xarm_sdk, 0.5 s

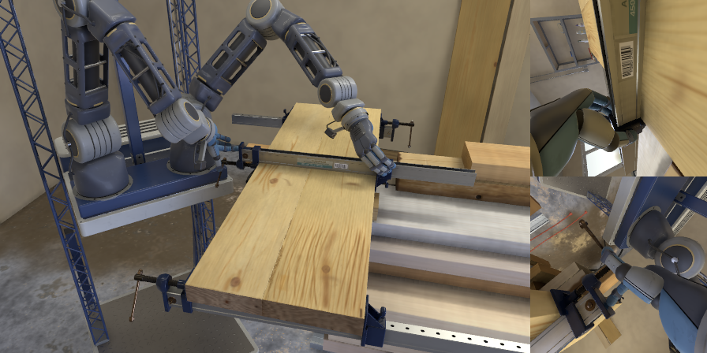R 449 174 1187, 15 91 -38, -90 -3 -43, 0, tips 72 60 66, 17 32 97, 3 104 102, -12 102 97. L 710 419 1181, 51 52 -68, -71 71 1, 22, tips 13 -20 104, 17 -55 105, 3 -55 105, -11 -55 103. Camera 1314 -236 1635, -76 43 -49, 50 87 -1
right.set_servo_cartesian([448.6, 173.6, 1187.5, -131.4, 55.3, -45.3])
right.set_gripper_position(0)
right.move_thumb(71.9, 59.5, 66.5)
right.move_index(16.6, 31.7, 97.0)
right.move_middle(3.2, 104.1, 102.2)
right.move_ring(-11.6, 101.7, 97.3)
left.set_servo_cartesian([709.7, 419.5, 1180.6, 179.4, 47.1, -135.4])
left.set_gripper_position(231)
left.move_thumb(12.5, -20.4, 104.4)
left.move_index(17.2, -54.6, 105.0)
left.move_middle(3.4, -55.2, 104.9)
left.move_ring(-10.8, -55.0, 102.6)

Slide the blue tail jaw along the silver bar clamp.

right.set_servo_cartesian([451.5, 175.0, 1187.8, -131.0, 55.2, -45.2])
right.move_thumb(71.8, 59.6, 66.6)
right.move_index(16.7, 37.2, 96.1)
right.move_middle(3.2, 104.1, 102.3)
right.move_ring(-11.6, 101.9, 97.2)
left.set_servo_cartesian([708.0, 416.3, 1181.2, 179.6, 47.0, -135.3])
left.set_gripper_position(77)
left.move_thumb(14.7, -40.0, 98.7)
left.move_index(17.6, -43.3, 101.3)
left.move_middle(3.1, -49.9, 103.0)
left.move_ring(-9.9, -50.4, 100.9)
